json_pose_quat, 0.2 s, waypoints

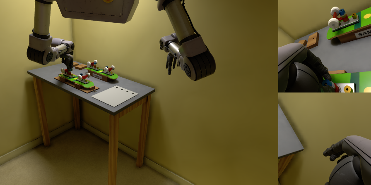R 306 -329 1006, 0 0 -100, 100 0 0, 96, tips 15 -12 123, 26 105 124, 5 106 125, -16 106 122, -40 102 103. L 477 367 875, 0 1 -100, -100 -2 0, 8, tips 17 -35 124, 22 -59 125, 5 -58 124, -12 -43 56, -28 -40 50. Base. Camera -785 -226 1348, 90 5 -43, 10 -99 8
{"right": {"position": [0.306, -0.329, 1.006], "rotation": [0.000, -0.707, -0.707, 0.000], "gripper": 0.096, "thumb": [0.015, -0.012, 0.123], "index": [0.026, 0.105, 0.124], "middle": [0.005, 0.106, 0.125], "ring": [-0.016, 0.106, 0.122], "little": [-0.040, 0.102, 0.103]}, "left": {"position": [0.477, 0.367, 0.875], "rotation": [0.001, -0.716, 0.698, 0.004], "gripper": 0.008, "thumb": [0.017, -0.035, 0.124], "index": [0.022, -0.059, 0.125], "middle": [0.005, -0.058, 0.124], "ring": [-0.012, -0.043, 0.056], "little": [-0.028, -0.040, 0.050]}, "base": [0.000, 0.000, 0.000]}

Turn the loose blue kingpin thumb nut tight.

{"left": {"position": [0.478, 0.367, 0.874], "rotation": [0.002, -0.682, 0.732, 0.004], "gripper": 0.000, "thumb": [0.019, -0.066, 0.110], "index": [0.021, -0.044, 0.119], "middle": [0.005, -0.047, 0.119], "little": [-0.027, -0.039, 0.051]}}
